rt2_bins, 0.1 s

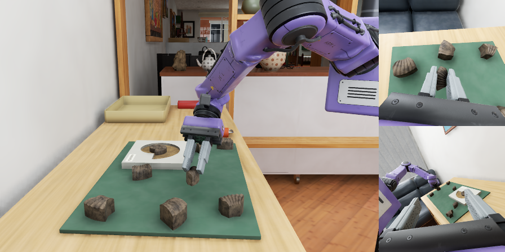R 487 -159 324, 1 100 -7, 98 -2 -18, 94. L 356 488 94, -12 69 -71, 98 17 0, 24. Camera 25 1075 371, 49 -84 -26, -86 -50 0

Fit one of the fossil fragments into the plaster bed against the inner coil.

0 128 128 128 128 128 128 0 139 122 136 127 128 106 255
